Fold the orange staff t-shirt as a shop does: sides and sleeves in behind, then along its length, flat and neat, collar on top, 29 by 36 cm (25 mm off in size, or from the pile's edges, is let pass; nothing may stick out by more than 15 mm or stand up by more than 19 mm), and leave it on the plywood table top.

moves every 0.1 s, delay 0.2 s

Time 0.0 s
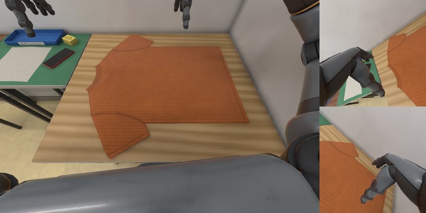C560 R522552373500600500490500600096t517487622i529606624m506607625r482607621e596541310 L418543347501600500510500401096t517513622i529394623m506393625r482393621e376539255

hold
R500498500 L500498500
R500492500e500492500 L500492500e500492500
R500484500e500484500 L500484500e500483500
R500477499e500478500 L500477499e500478500
R500473499e499476500 L500473499e501477503
R501476500e499478500 L500476500e501479503
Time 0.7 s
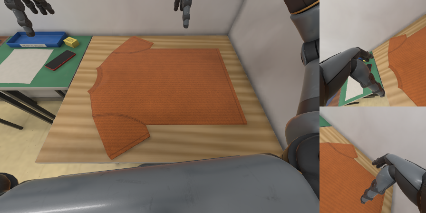C560 R522551373500600500490500600096t517487622i529606624m506607625r482607621e596542310 L418543347501600500510500401096t517513622i529394623m506393625r482393621e376540255

R501481500e500481500 L500480500e500482501
R500481500e500481500 L500481500e500480500
R500479500e500479500 L500479500e500479499
R500481500e500481500 L500482499e500482500
R500483500e500482500 L501483500e500481500
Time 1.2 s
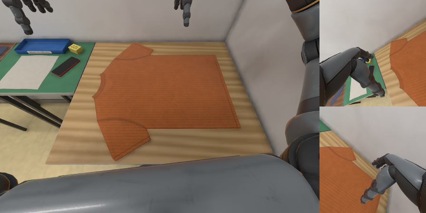C560 R522550373500600500490500600096t517487622i529606624m506607625r482607621e596541310 L418542347501600500510500401096t517513622i529394623m506393625r482393621e376540256

R500485500e501483499 L501485501e499480498
R500492500e502488499 L500491500e499487497
hold
R500500500
hold
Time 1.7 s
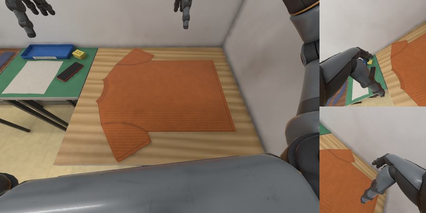C560 R522552373500600500490500600096t517487622i529606623m506607625r482607621e596541310 L418544347501600500510500401096t517513622i529394623m506393625r482393621e376539256

hold
hold
hold
R497500500500500502500
R493502500500499504500
R490504500500499506500
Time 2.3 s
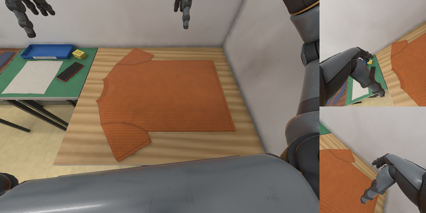C560 R522552373500600500490500600096t517487622i529606623m506607625r482607621e596541310 L418544347501600500510500401096t517513622i529394623m506393625r482393621e376539255

R486504500500498508500
R481504500500498511500e500506500
R477505500499498514500e501507500
R474504499499498517500e502511499
R472503498498498520500e501514499
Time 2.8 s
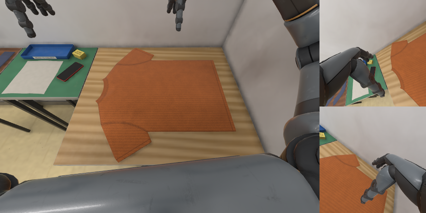C560 R515554373487599500488498599096t517487622i529606623m506607625r482607621e596544310 L418544347501600500510500401096t517513622i529394623m506393625r482393621e376539255

R470501497497498522500e500516499
R468498496496499525500e501518498
R467495494495499528500e500519498
R469491494494500530500e502521496
R472486495492501533500e502521495
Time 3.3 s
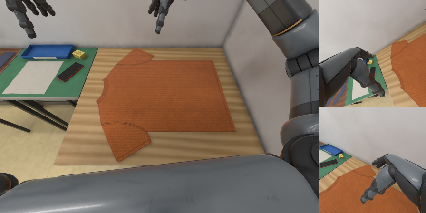C560 R497555372450586495485497599096t517487622i529606623m506607625r482607621e596552310 L418544347501600500510500401096t517513622i529394623m506393625r482393621e376539255

R477481496490502536500e501524494
R483476499488504538500e501525493
R490473502486505540500e501525492
R500471506484505542500e501527490
R510470510483506543500e500527489
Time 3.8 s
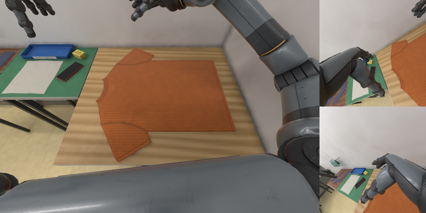C560 R482544369408538487488505599096t517487622i529606623m506607625r482607621e596563307 L418543347501600500510500401096t517513622i529394623m506393625r482393621e376539255

R521469514481508546500e499526488
R530468514478507549500e498526488
R538465512475504553500
R545464511473500558500
R551468510470496563500e485526493
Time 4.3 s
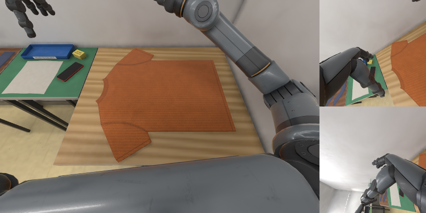C560 R489524375412453501485529595096t517487622i529606623m506607625r482607621e596577302 L418544347501600500510500401096t517513622i529394623m506393625r482393621e376539255

R555479510468493567500e485522495
R556495511467492569500e483521495
R553515513466491569500e481521495
R546534513465491570500e481519494
R532551511464490569500e484517494
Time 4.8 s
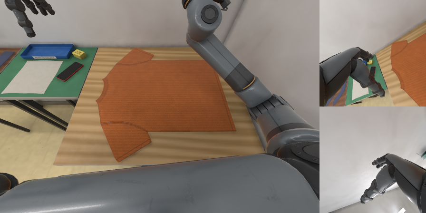C560 R521509383506410544436531570096t517487622i529606623m506607625r482607621e590589298 L418543347501600500510500401096t517513622i529394623m506393625r482393621e376539256

R514557508465487565500e490512494
R498552504469484558500e498506495
R486542500472483551500e505501496
R478534496474483546500e509497497
R475527491475485542500e511495497
